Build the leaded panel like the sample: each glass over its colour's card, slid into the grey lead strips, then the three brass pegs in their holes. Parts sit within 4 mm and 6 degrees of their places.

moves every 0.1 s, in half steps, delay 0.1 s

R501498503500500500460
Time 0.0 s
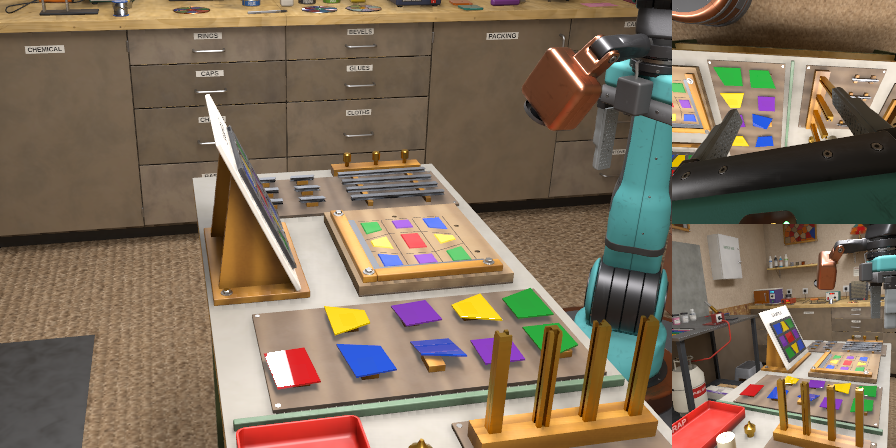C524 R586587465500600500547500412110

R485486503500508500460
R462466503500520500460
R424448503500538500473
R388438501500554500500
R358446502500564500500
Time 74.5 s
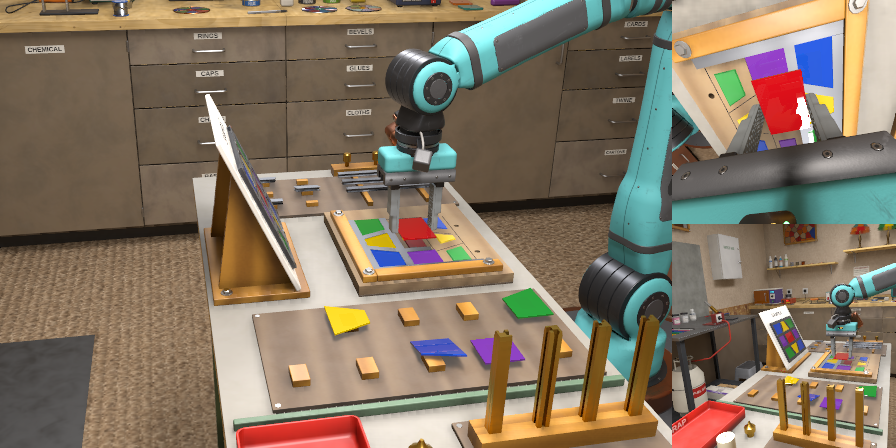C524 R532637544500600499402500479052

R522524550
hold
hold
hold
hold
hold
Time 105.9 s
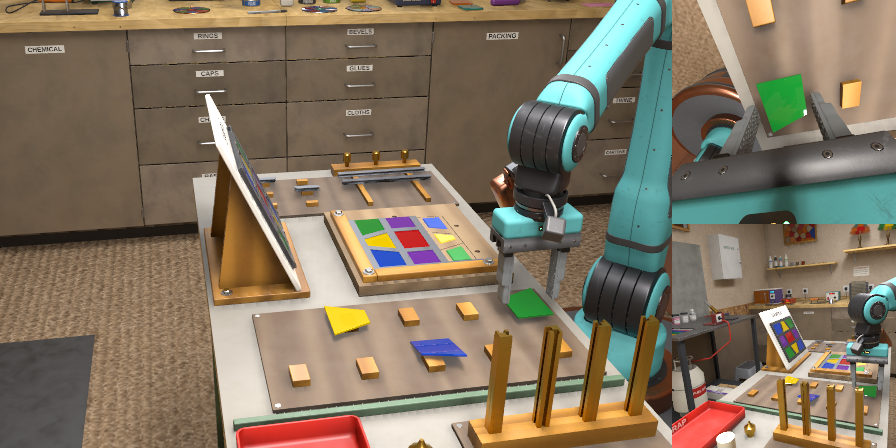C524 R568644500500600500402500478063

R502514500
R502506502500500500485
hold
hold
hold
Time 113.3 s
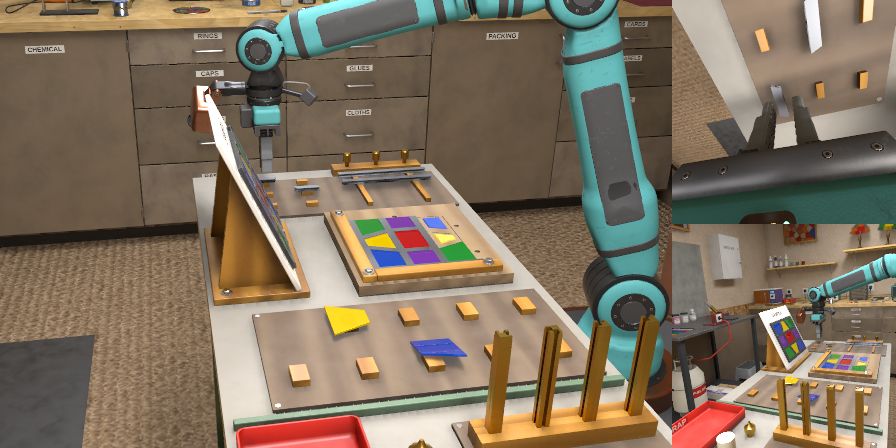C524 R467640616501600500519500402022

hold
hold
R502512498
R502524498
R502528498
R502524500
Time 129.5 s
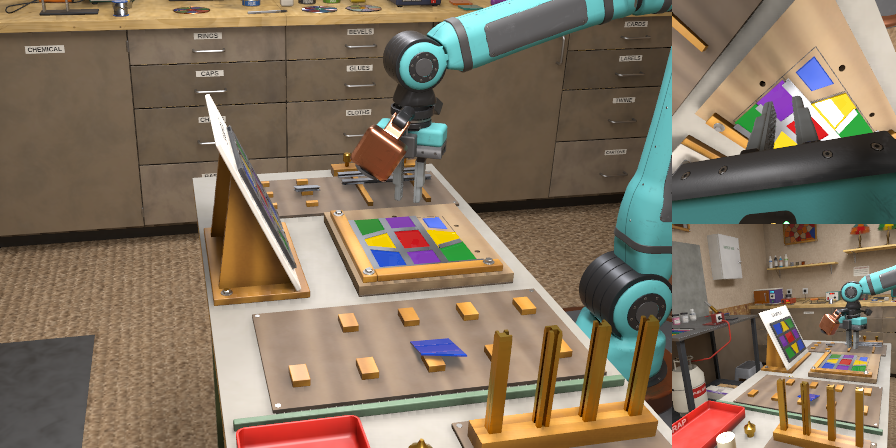C524 R529635571501600499594499465022

R376500609503584501500
R376502610501584502500
R376508607501584502500
R383514604501582501500
R392520594502576501500
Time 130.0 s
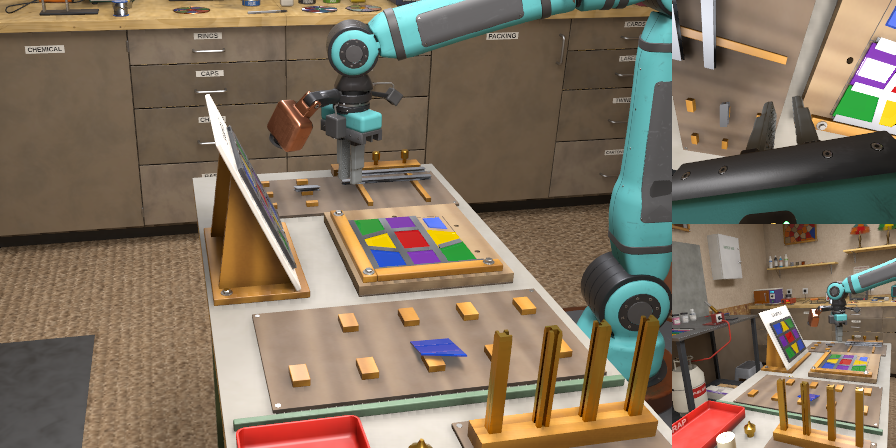C524 R505635592500600499560499420022

R413526577503564502500
R438528555504548502500
R464522532502530501500
hold
hold
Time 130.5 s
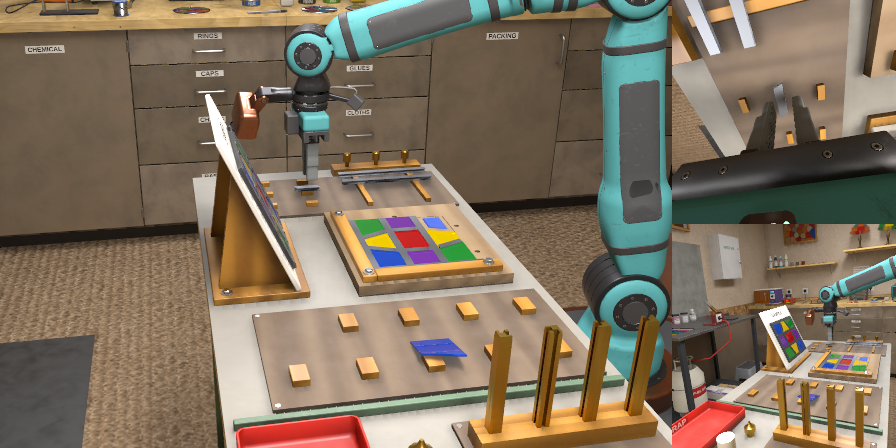C524 R488640607500600500523500403022

hold
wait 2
R502498498
R503498496
hold
hold
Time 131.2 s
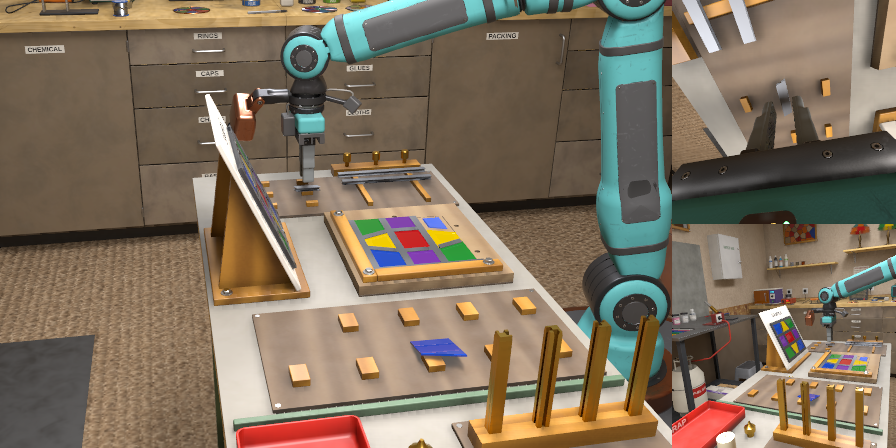C524 R487641607500600500520500402022

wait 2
R502510498
R502522498
R502528498
R502524498
hold
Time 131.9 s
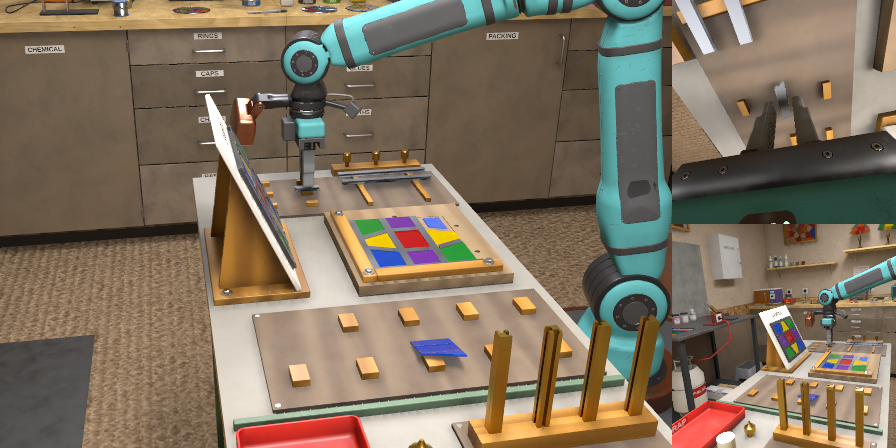C524 R487643607500600500520500402022

R504504501502500500487
R502500500
hold
hold
R502496498500500500497
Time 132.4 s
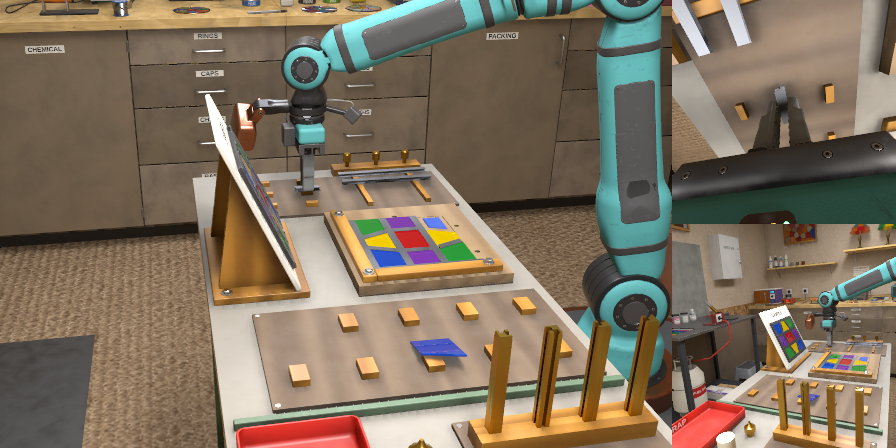C524 R487645607500600501520501402011

R502486498
R505474497500502500500
R522460484500506500500
R544452466500510500500
R575452440500514502500
R603458419500518502500
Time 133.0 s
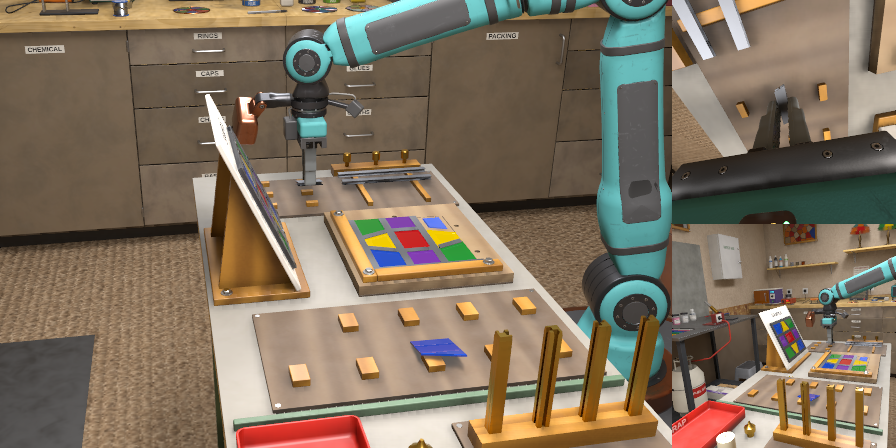C524 R489641605500600500518500402011

R621468404500522500500
R631476397500524500500
R632484395500524500500
R634490394498524500500
R634496393498524500500
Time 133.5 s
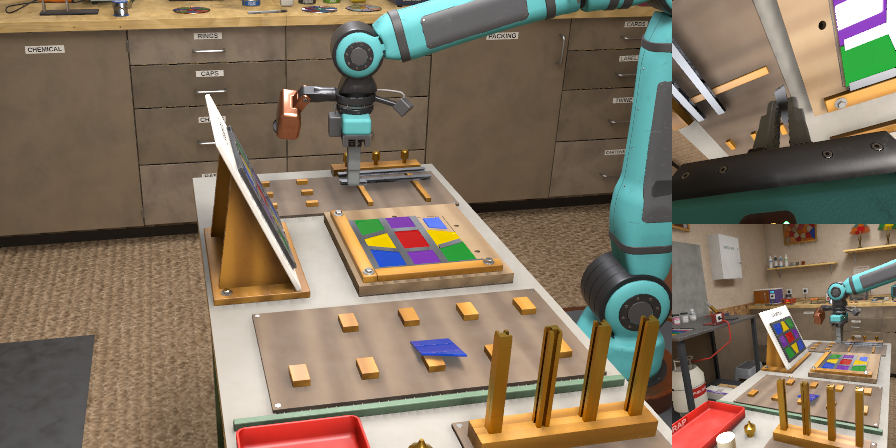C524 R511635588500600501504501400011

R633502395498524498500
R627510399500522498500
R617516409500520498500
R594524425500518500500
R569528448498514500500
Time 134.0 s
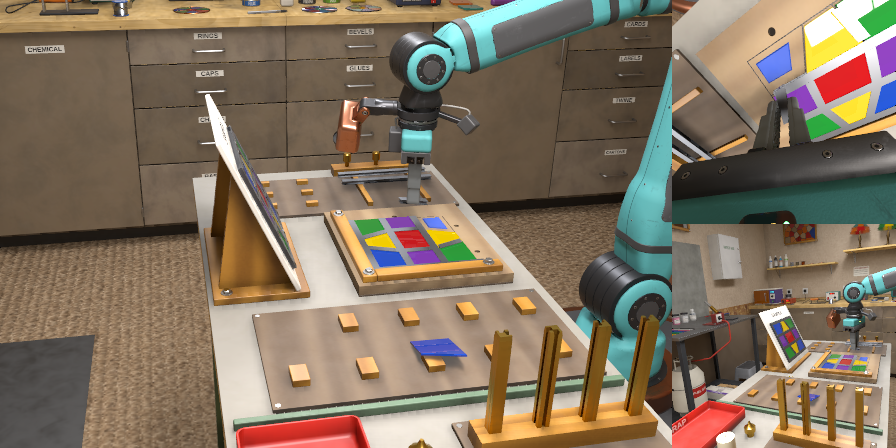C524 R533635569500600501490501401011

R540524468
hold
hold
hold
R502498502
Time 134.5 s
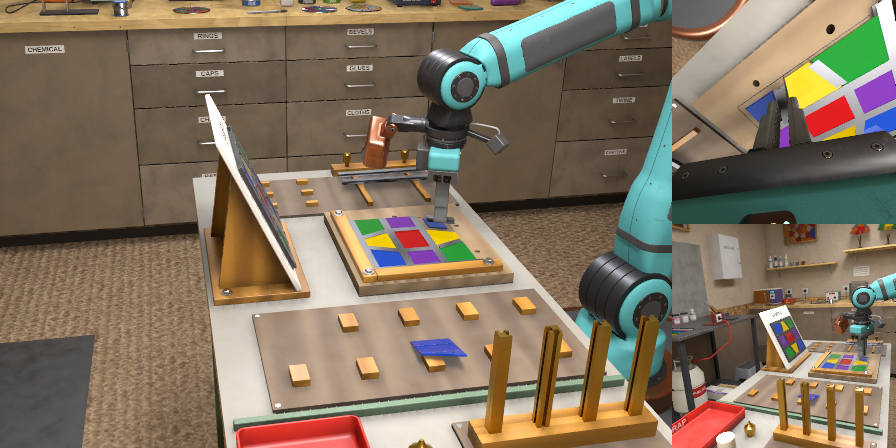C524 R544640561500600501483501401011

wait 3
R500498502
hold
hold
R502510502
R500522502
R496528503
R492524503
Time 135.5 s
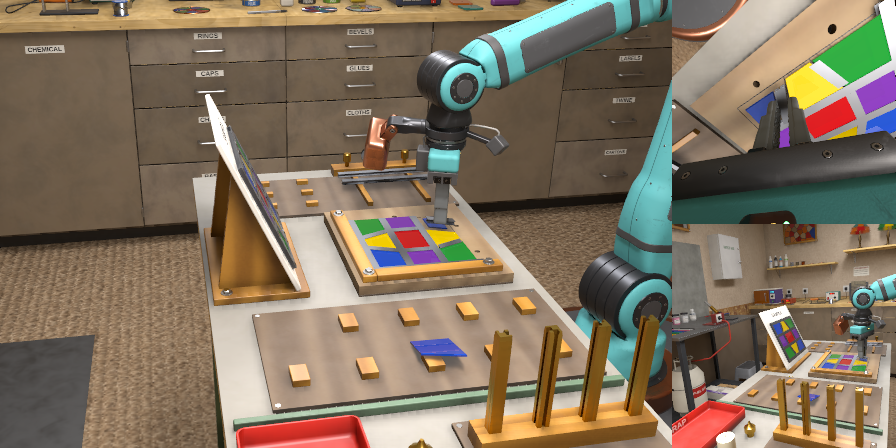C524 R544641561500600500483500401011

hold
R496506503500500500504
hold
R500500498
R501498492
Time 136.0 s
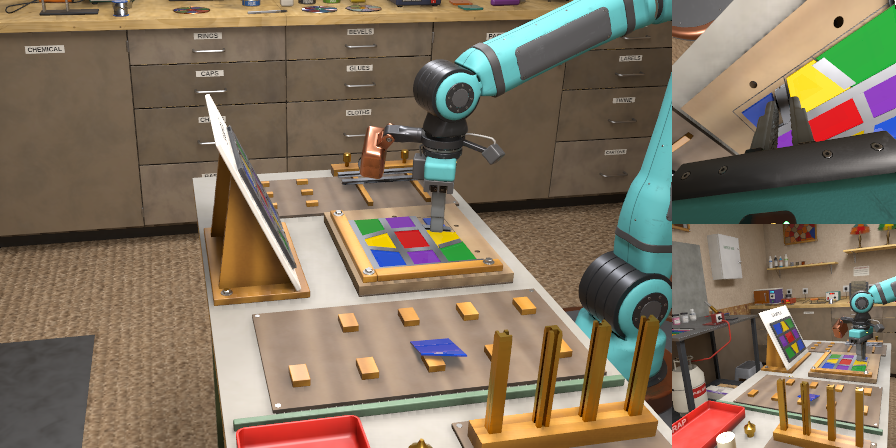C524 R543644561500600500483500401015

R500498486
R501500484
R501500484
hold
hold
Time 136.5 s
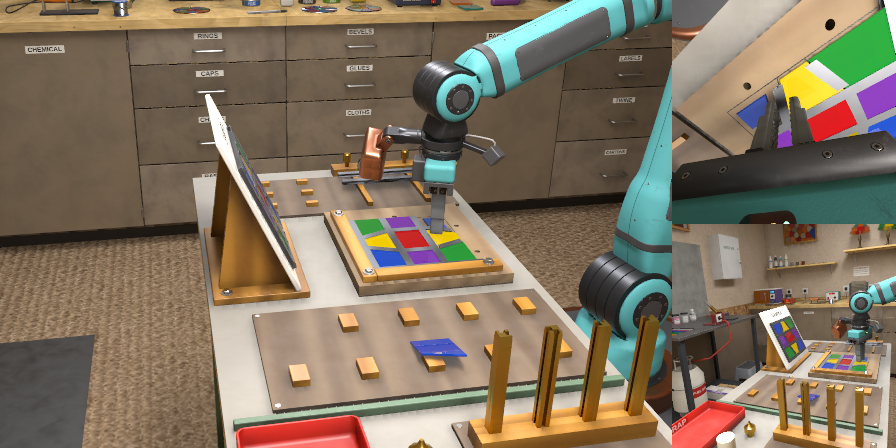C524 R543644559500600500483500401015

hold
hold
R502498500500500500504
R502496502
R503484504
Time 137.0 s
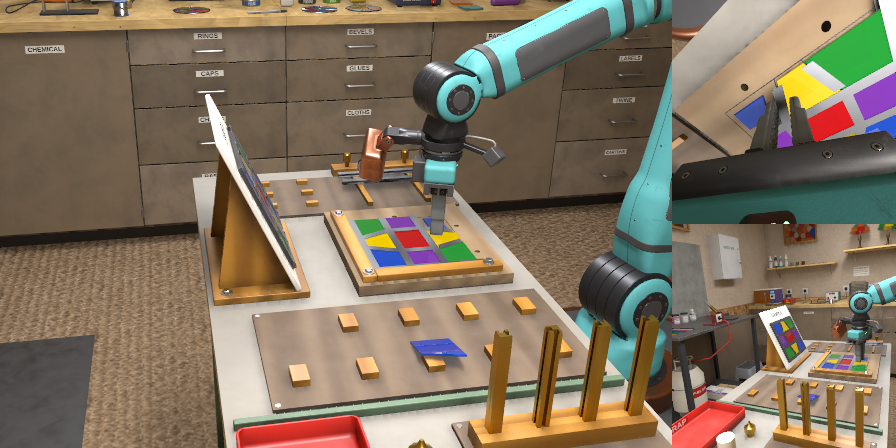C524 R543644559500600501483501402019

R502472500500502500540
R500462476500512500540
R497460446500526500522
R490462404500542500500
R487468372500554500500
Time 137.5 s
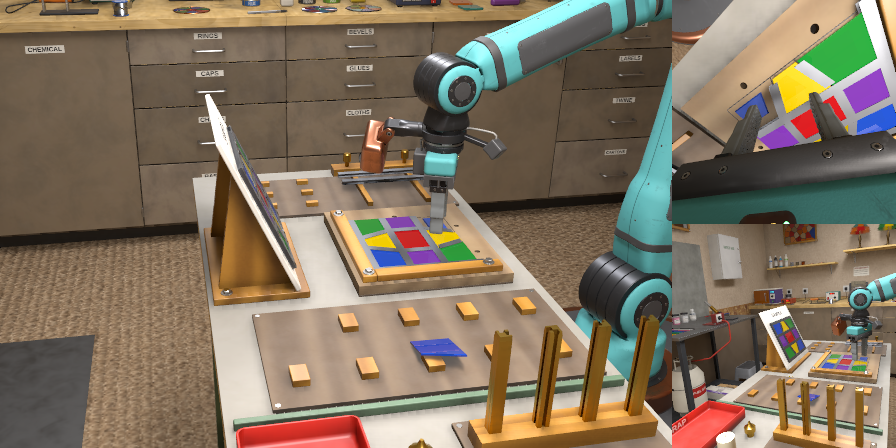C524 R543640556500600501478501402063

R484474349498560501500
R485482339498564501500
R485486337498566501500
R485490335498566501500
R484492335499566498500
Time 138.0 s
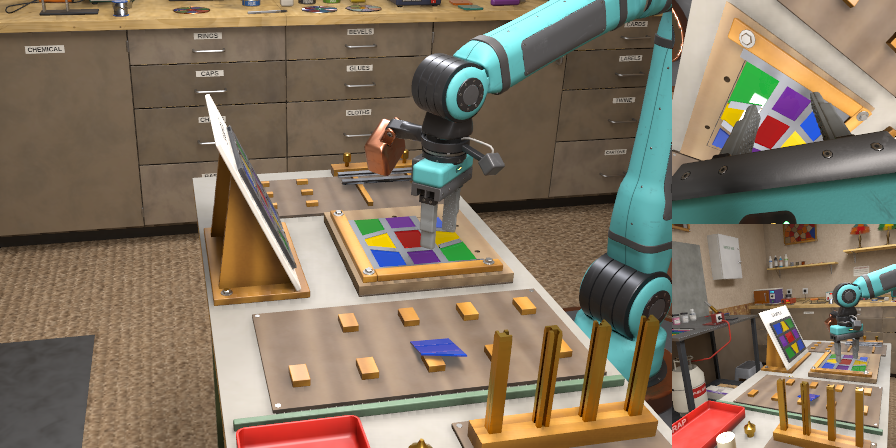C524 R540635529500600501442501418062

R484494334499566498500
R483498335499566499500
R484502337497566500500
R484506342497564501500
R485512354498558499500
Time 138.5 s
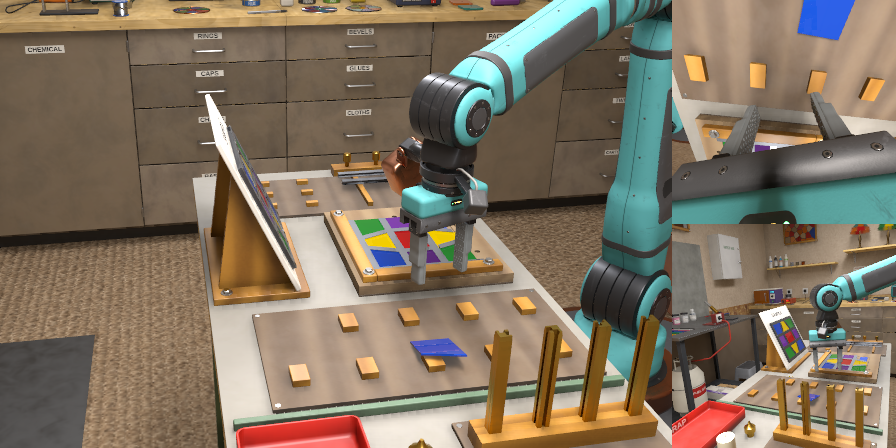C524 R536634497500600501413501451062

R489518381498548499500
R492522414498538499500
R496516449
hold
hold
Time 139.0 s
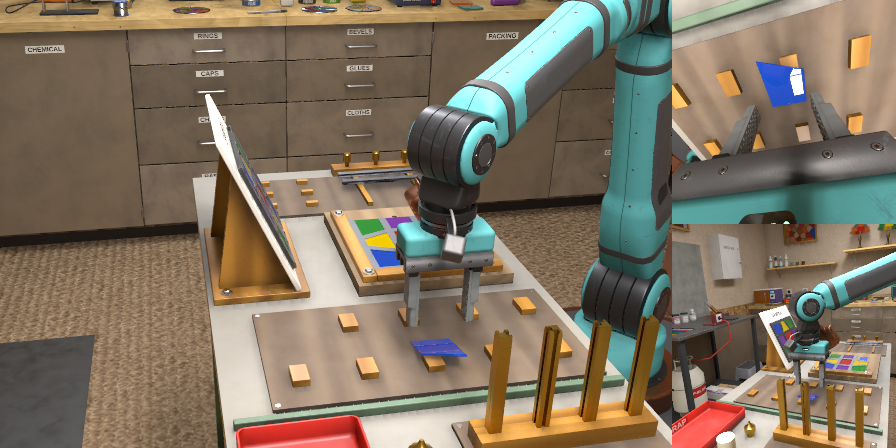C524 R534638474500600501402500481062

hold
R502498502500500500500
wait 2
R499508508
R498516512494500499500
R498526510470500495500
